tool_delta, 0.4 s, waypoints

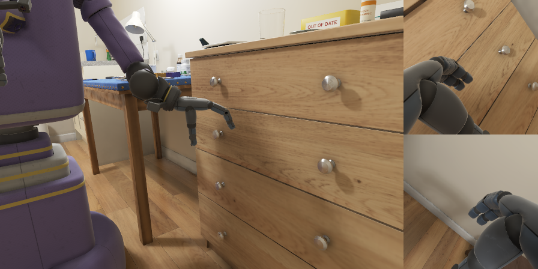R -314 -6 409, 0 100 0, 55 0 -84, 83, tips 17 -11 104, 26 92 107, 7 92 107. L 16 155 644, 38 93 3, -92 38 -6, 83, tips 17 11 104, 26 -92 106, 7 -92 106. Camera 279, -1 24 97, 100 6 0

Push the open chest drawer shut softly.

done
